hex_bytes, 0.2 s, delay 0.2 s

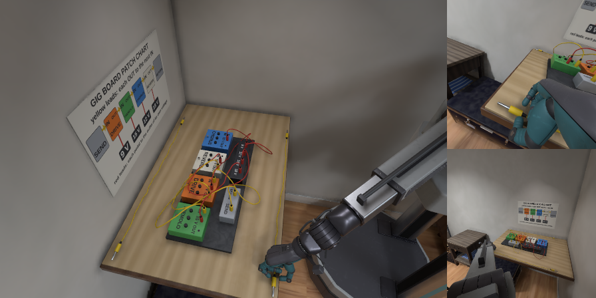R 151 884 267, -8 92 -38, -98 1 22, 9, tips 18 28 104, 18 68 106, 7 36 86, -9 31 79, -18 32 70. Base. Camera 902, -1 72 69, 100 1 0

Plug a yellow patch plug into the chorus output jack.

7FC805833800800800E73800800800800800800800800800800800800800800800800800800
